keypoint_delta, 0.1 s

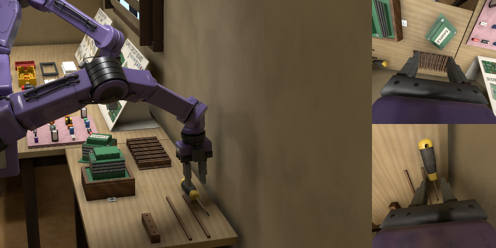R 39 756 1574, 6 100 2, 94 -7 33, 34. L -235 616 1855, 0 100 0, -28 0 96, 68. Base. Camera 1591, 1 35 94, 100 -2 0

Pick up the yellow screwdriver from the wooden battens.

R507525503487498497488504497 L500500500 B500500500
